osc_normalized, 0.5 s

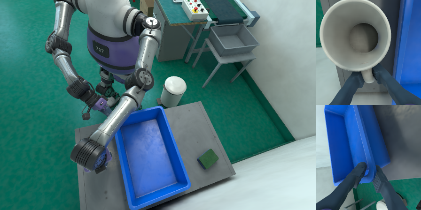R 483 322 999, 0 79 -62, 0 -62 -79, 10. L 676 403 1033, 0 -1 -100, -85 53 -1, 0. Camera 680 551 1693, -47 -11 -88, -46 88 14

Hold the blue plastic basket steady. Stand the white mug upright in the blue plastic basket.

[0.000, 0.000, 0.000, 0.000, 0.000, 0.000, 0.85, -0.257, 0.062, 0.257, -0.069, -0.015, 0.492, 1.00]
